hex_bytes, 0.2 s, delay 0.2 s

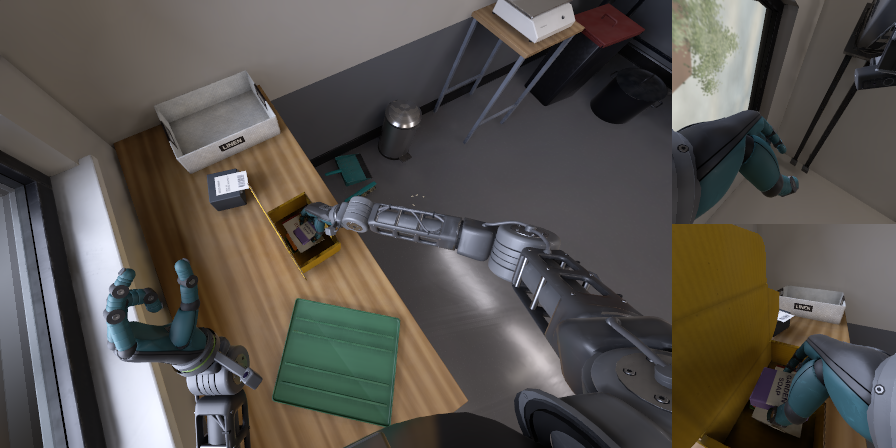R -91 781 299, -40 87 -30, -59 0 81, 35, tips 15 11 124, 15 76 125, 6 45 63, -10 43 55. L -206 302 61, 16 -54 83, 57 73 36, 25, tips 15 -19 124, 16 -75 126, 6 -44 74, -10 -40 66. Base. Head -22 68. Camera 898, 0 93 38, 100 0 0

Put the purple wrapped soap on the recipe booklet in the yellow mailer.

78E847936800800800CCE800800800800800800800800800800800800800800800800800800BEE800800800800800800800800800800800800800800800800800
